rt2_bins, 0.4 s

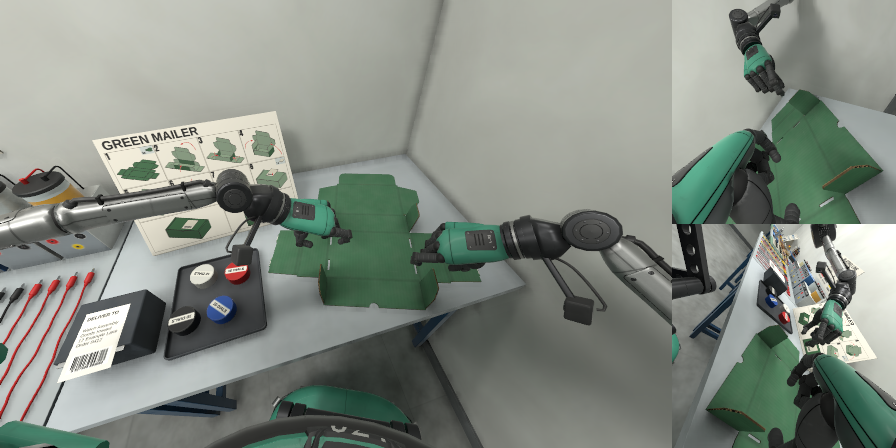R 391 -145 113, 26 18 -95, -6 98 17, 36, tips 15 12 112, 15 82 113, 6 43 75, -10 40 66, -21 39 60. L 417 81 113, 22 -13 -97, -12 98 -16, 35, tips 15 -12 112, 15 -81 112, 6 -43 75, -10 -40 66, -21 -39 60. Base. Head 8 42. Camera 128 12 510, 66 10 -75, 14 -99 -1

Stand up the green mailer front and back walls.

0 121 122 140 109 111 130 160 128 128 128 128 128 128 128 128 128 128 128 128 128 128 128 204 139 141 144 159 123 162 128 128 128 128 128 128 128 128 128 128 128 128 128 128 128 128 128 128 128 128
